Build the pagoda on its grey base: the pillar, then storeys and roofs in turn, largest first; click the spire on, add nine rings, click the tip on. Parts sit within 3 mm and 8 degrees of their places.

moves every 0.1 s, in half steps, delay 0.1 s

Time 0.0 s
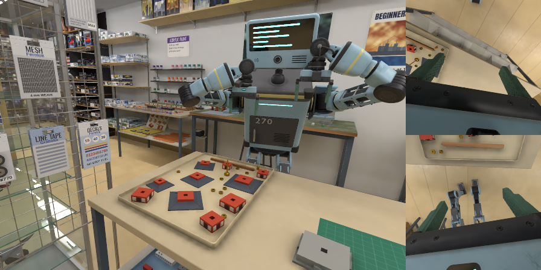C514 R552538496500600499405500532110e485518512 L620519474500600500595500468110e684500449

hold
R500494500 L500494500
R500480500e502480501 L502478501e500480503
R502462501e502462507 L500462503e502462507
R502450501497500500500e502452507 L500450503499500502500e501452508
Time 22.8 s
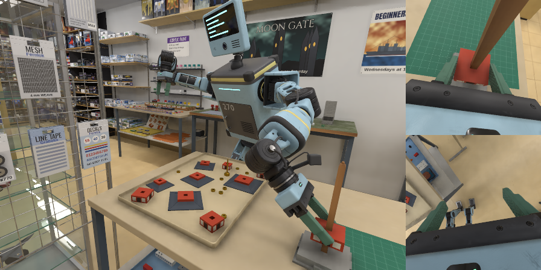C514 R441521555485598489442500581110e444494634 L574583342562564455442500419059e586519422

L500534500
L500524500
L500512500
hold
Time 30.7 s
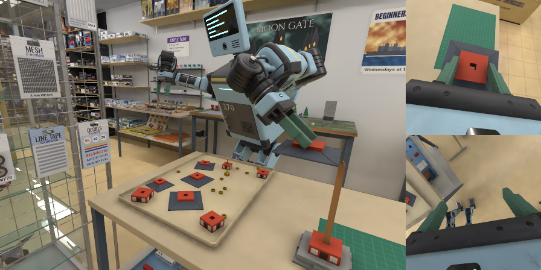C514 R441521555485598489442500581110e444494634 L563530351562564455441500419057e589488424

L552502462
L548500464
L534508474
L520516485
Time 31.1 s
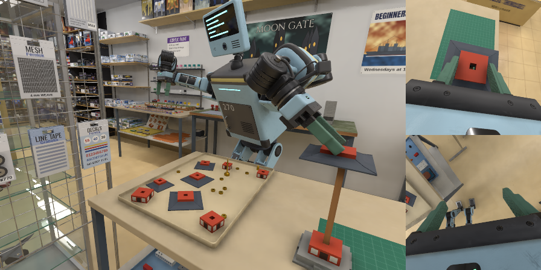C514 R441521555485598489442500581110e444494634 L573531343562564455442500419057e593491423

L508520494
L503520500500498500500e504516498
L499514502e501514498
hold
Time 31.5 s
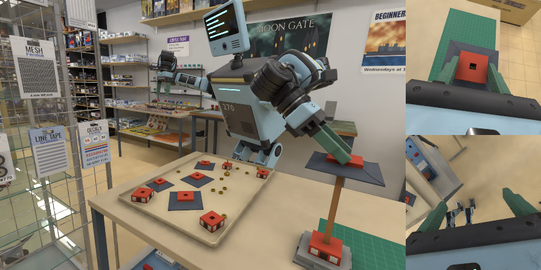C514 R441521555485598489442500581110e444494634 L574535342562564456442500418057e594494422

L500500500
hold
L500502500
L500520500
L500542500
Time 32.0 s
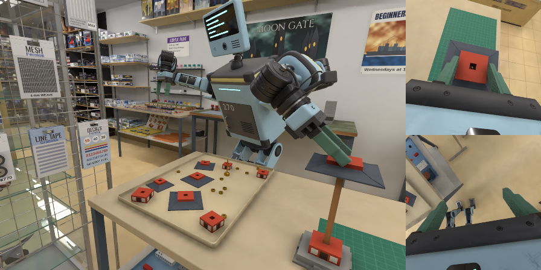C514 R441521555485598489442500581110e444494634 L574537342562564456442500418057e594494422

L500562500
L500572500500502500500
L500578500
L500578500
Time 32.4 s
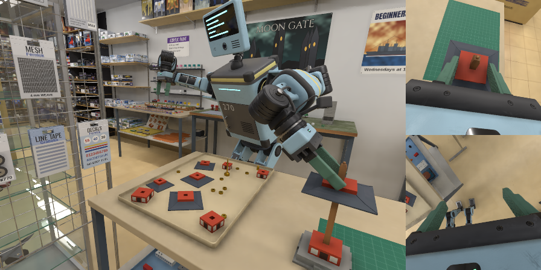C514 R441521555485598489442500581110e444494634 L574552342562564455442500419057e593501421

L499578502
L499578502e480530499
L500578500
L500572500
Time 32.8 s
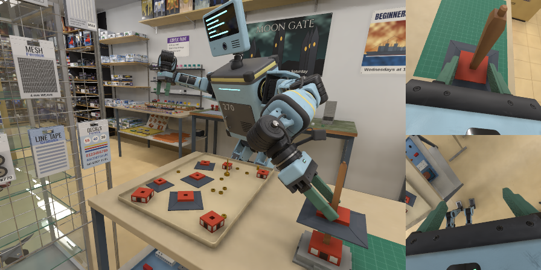C514 R441521555485598489442500581110e444494634 L574569343562564455442500419057e589508421

L500558500
L498540499
L500526500498500499500
L500520500
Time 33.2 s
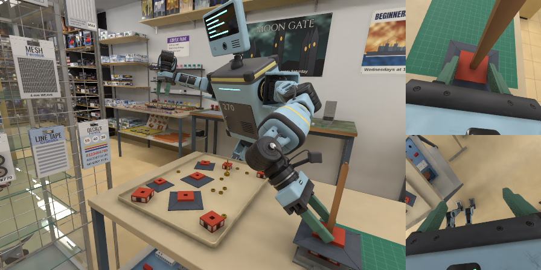C514 R441521555485598489442500581110e444494634 L574580343562564455442500419057e586514422

hold
L500502500
hold
hold
L500502500500500500511
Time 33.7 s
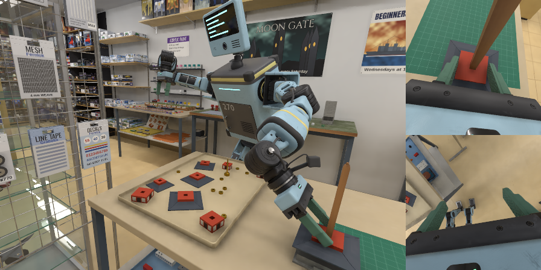C514 R441521555485598489442500581110e444494634 L574581343562564455442500419057e585515422

hold
hold
hold
L492492506
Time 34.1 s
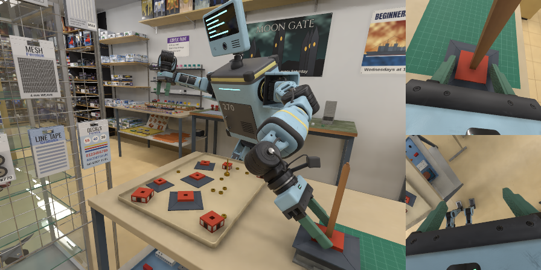C514 R441521555485598489442500581110e444494634 L574581343562564455442500419068e585515422

L477480515500502500500
L454474527500508500500
L426476540500514500500
L402484547500522500500e477474502
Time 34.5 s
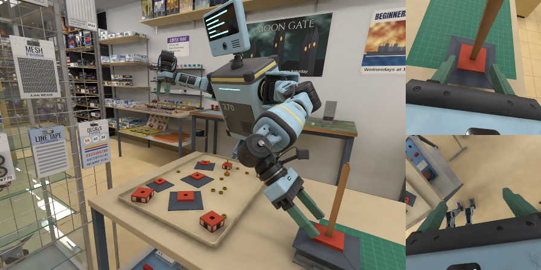C514 R441521555485598489442500581110e444494634 L564576348560564451437500422068e585511422

L387494550500530500500
L382500553500532500500
L382502553500534500500
L382502553502534501500
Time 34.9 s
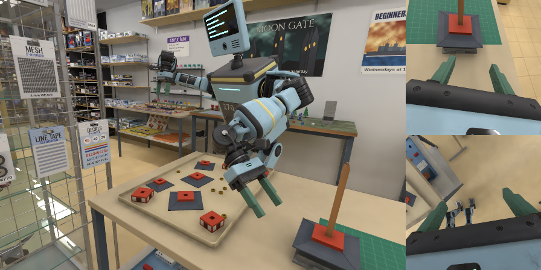C514 R441521555485598489442500581110e444494634 L539576360546564438420500440068e578508423

L380502555502534501500e442494514
L380502555500534500500e438494519
L379502553500534500500e438502522
L380504555500534500500e437502526
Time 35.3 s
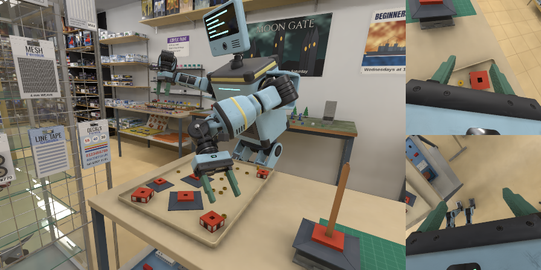C514 R441521555485598489442500581110e444494634 L512576372529564429407500462068e565508427

L380502555500534500500
L379498553500534500500
L379502556500534500500
L379502556500534500500
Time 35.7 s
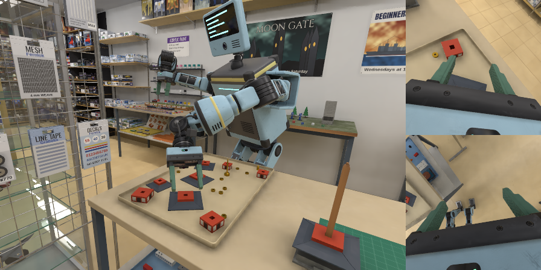C514 R441521555485598489442500581110e444494634 L486576384510564424401500487068e551510435

L379502556500536500500
L385504556500534500500e441512550
L393510552500532500500e444518553
L416520540500526500500e456526547
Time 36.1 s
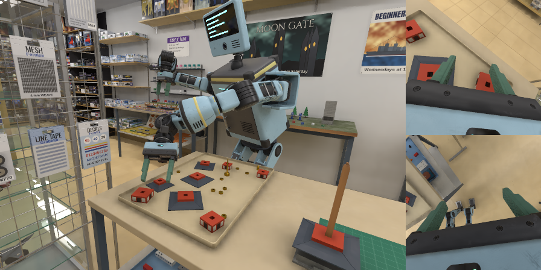C514 R441522555485598490442500581110e444494634 L461578396491564424401501512068e537514446

L450532524500518503500
L480532509500512503500
L494516501
L498502499
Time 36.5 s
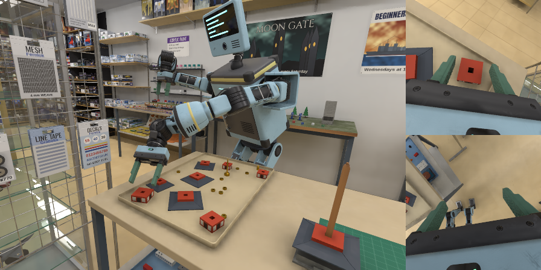C514 R441521555485598489442500581110e444494634 L454583400483564425402500522068e534518450

hold
hold
L501520498
L500540497
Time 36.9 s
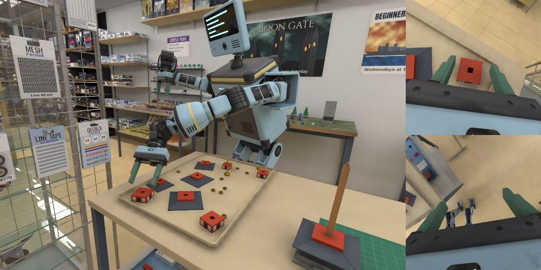C514 R441521555485598489442500581110e444494634 L454584400483564425402500522068e534519450

L500548497
L500538500
L502524501
hold
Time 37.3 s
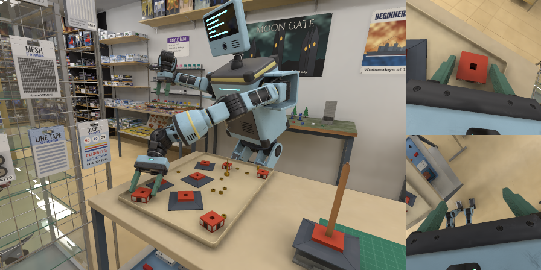C514 R441521555485598489442500581110e444494634 L454593400483564425402500522068e532526453

hold
hold
L498500499498498499460
L500500500498498499460
L500500500500500500460
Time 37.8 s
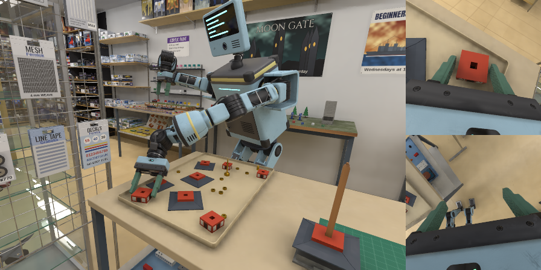C514 R441521555485598489442500581110e444494634 L454593399484564425402500521054e532526454

L501500498500500500490
L501488498500500500490
L503468500500500500490
L520446491500494500500
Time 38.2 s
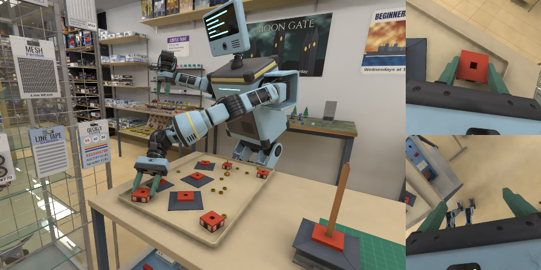C514 R441521555485598489442500581110e444494634 L454591399484564425402500521053e533523452

L550436479501484498500e532440451
L579434464502474501500e543436445
L598440456502468501500
L609444452501466498500
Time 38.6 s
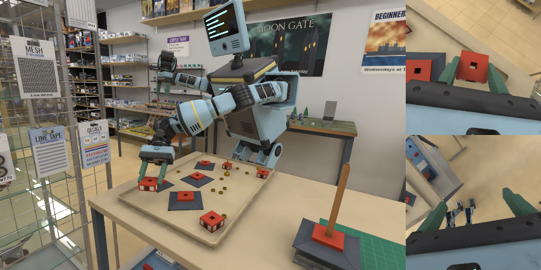C514 R441521555485598489442500581110e444494634 L466577394494564423400499508053e543511441

L612446452501464498500
L612444452500462500500
L612444452500464500500e562458465
L613446453501464498500
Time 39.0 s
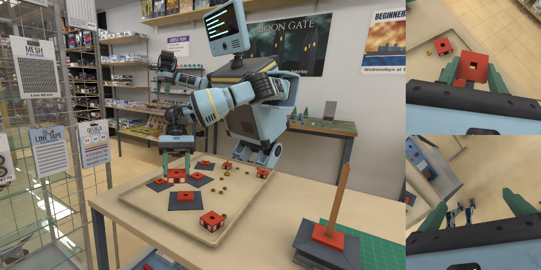C514 R441521555485598489442500581110e444494634 L490565383514564424402499481053e557502431

L613444453501464498500
L612446455500464500500
L610444453500462500500
L609444455501464498500e554476485
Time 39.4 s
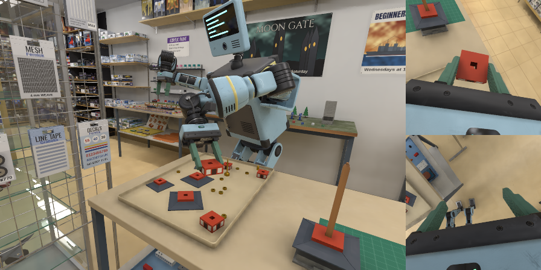C514 R441521555485598489442500581110e444494634 L514553373533564431410500456053e571496426

L609444455500464497500e554478490
L611446456498464499500e550478492
L608446456500464500500
L602448457500468500500
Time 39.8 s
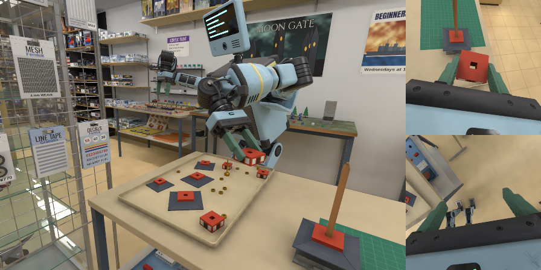C514 R441521555485598489442500581110e444494634 L538541363551564442425500434053e582491424

L595458459500472500500
L582468463500476500500
L559482468498484499500
L535492479498492499500
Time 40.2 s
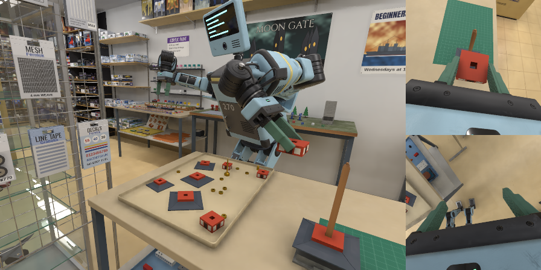C514 R441521555485598489442500581110e444494634 L558532354561565454440500420053e588491423

L515498491
hold
hold
L514500489
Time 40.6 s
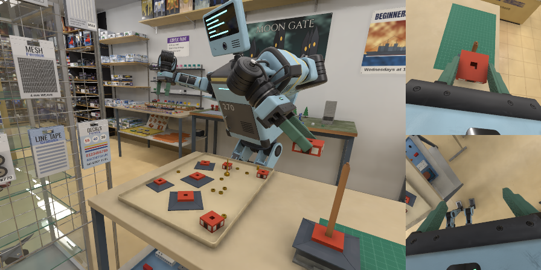C514 R441521555485598489442500581110e444494634 L561532353562564455441500419053e589491423

L530500476
L541502469
L543502466
L546500465500502500500e515500497
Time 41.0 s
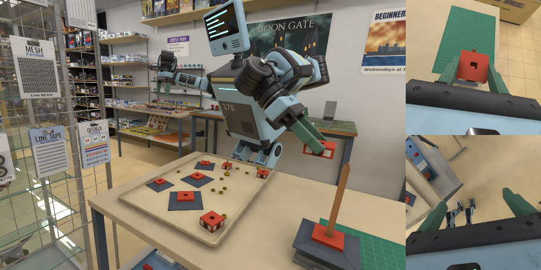C514 R441521555485598489442500581110e444494634 L568532347562564455442500419053e592492423

L542502467e513496500
L529508477e508502499
L514516489e507512498
L505522497e504510498
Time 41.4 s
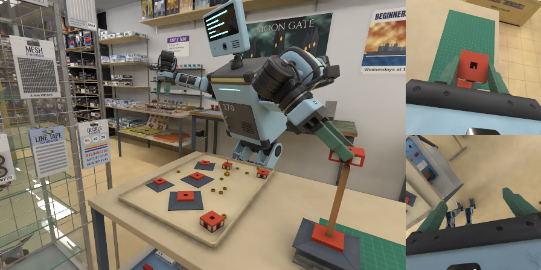C514 R441521555485598489442500581110e444494634 L575533341562564455441500419053e594493422

L502522501
L499512502
hold
hold
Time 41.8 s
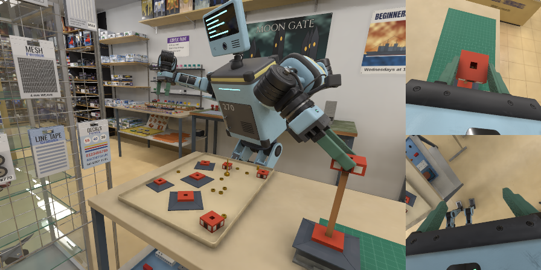C514 R441521555485598489442500581110e444494634 L576537341562564454441500419053e595494422

L499522502
L499548502
L497570500
L496578502e494542495
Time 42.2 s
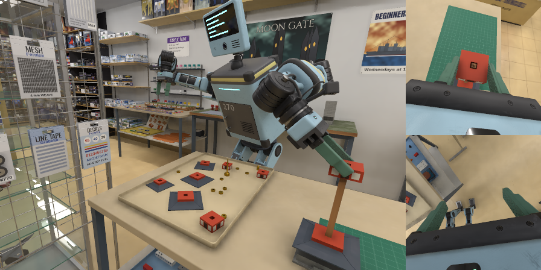C514 R441521555485598489442500581110e444494634 L575544341562564454441500419053e594498422

L495584503
L497584503
L496584505500500500500
L496580505
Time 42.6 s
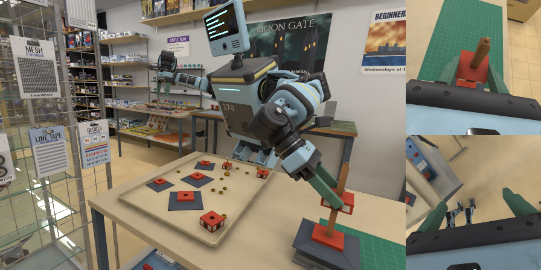C514 R441521555485598489442500581110e444494634 L574562342562564455441500419053e591507421

L497566503
L497548500
L499532502
L500522500
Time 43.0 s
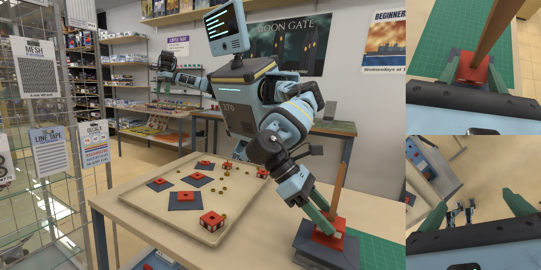C514 R441521555485598489442500581110e444494634 L574576343562564455441500419053e588514422

L500512500
hold
hold
L500502500500500500511
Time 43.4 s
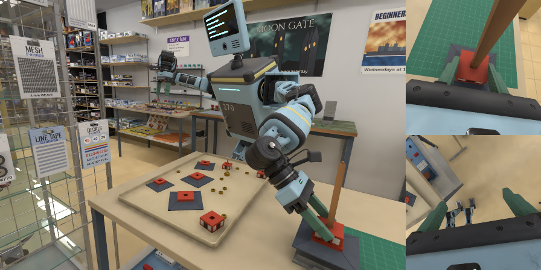C514 R441521555485598489442500581110e444494634 L574578343562564455441500419053e588514422

hold
L500500500
hold
L499496502
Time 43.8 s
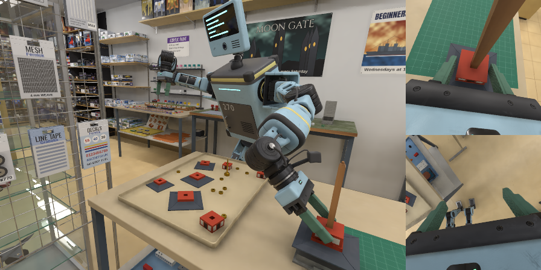C514 R441521555485598489442500581110e444494634 L574578343562564455441500419064e588515422

L484486510
L467476522500502500500e497476500
L444476537500510500500
L428482547500516500500
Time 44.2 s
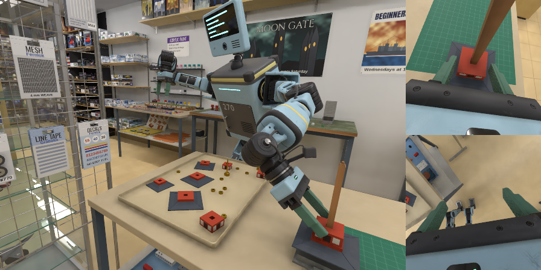C514 R441521555485598489442500581110e444494634 L569574346561564453440500420064e588510421

L417492554500520500500
L412500557500524500500
L409502557500528500500e477488502
L410504556500528500500e471488504
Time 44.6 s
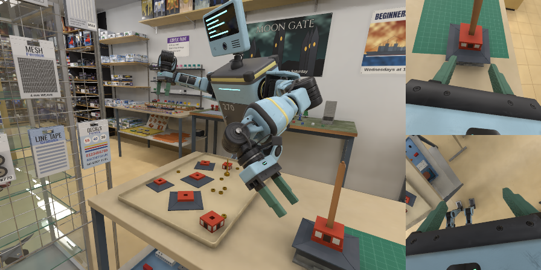C514 R441521555485598489442500581110e444494634 L551573358553564444427500432064e585508422

L409504557500526500500e464492507
L409504557503526500500
L409504557503528500500
L409504557500528500500
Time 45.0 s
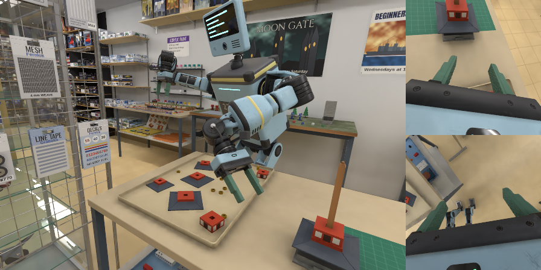C514 R441521555485598489442500581110e444494634 L531574371540564434414500448064e577507423

L409504557500528500500
L408504559500526500500e446494518
L408504559502526501500
L408504559502528501500
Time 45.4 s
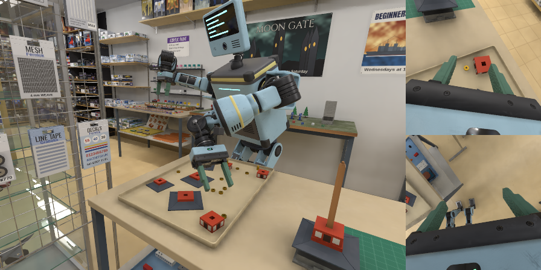C514 R441521555485598489442500581110e444494634 L511575384526564427406500467064e565506427

L413512556500528500500
L420518551500526500500
L445528535500520500500
L471534520500512500500
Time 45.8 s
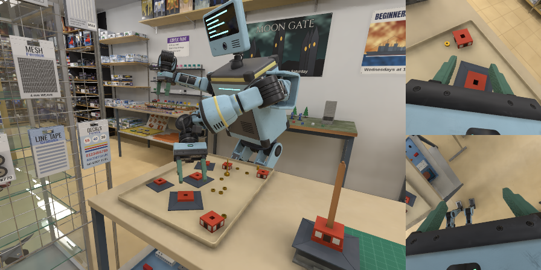C514 R441521555485598489442500581110e444494634 L492578396511564424401501486064e556509431

L489526507500506500500
hold
hold
hold
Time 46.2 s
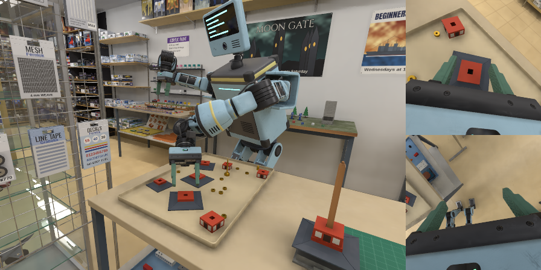C514 R441521555485598489442500581110e444494634 L490582397508564424400501490064e555511432

L500518500502502501500
L500536500
L500544500499502502500e489520507
L499536502
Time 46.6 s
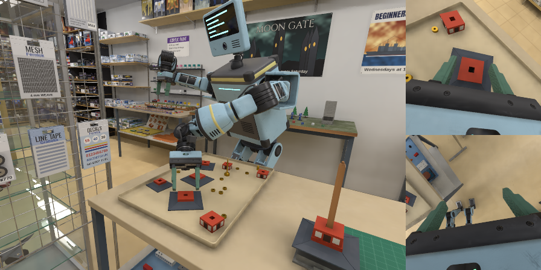C514 R441521555485598489442500581110e444494634 L490588397506564424400500492064e554514433

L500522500
hold
L500500500
hold
L500500500500500500460
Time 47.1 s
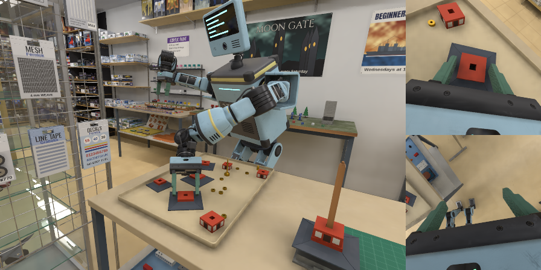C514 R441521555485598489442500581110e444494634 L490591397506564424400499492064e553516433

L500500500500500500460
L500500500500500500460
L500500500500500500460
L500496500500500500490
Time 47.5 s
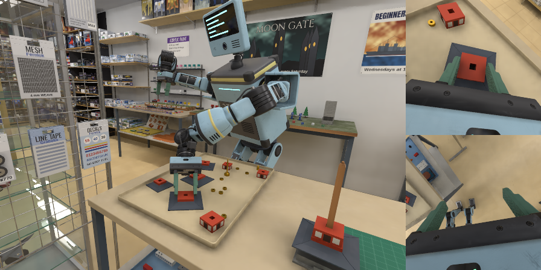C514 R441521555485598489442500581110e444494634 L490591397506564424400499492051e553516433

L501478498500498500490
L507456495500496500490
L525438485500490500500
L547430471500484500500
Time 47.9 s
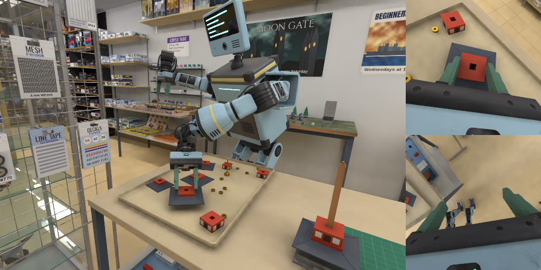C514 R441521555485598489442500581110e444494634 L493582396509564424401499488051e556511431

L561430460500478500500
L572436453501472498500e544460481
L576438451501470498500
L575438453500472500500
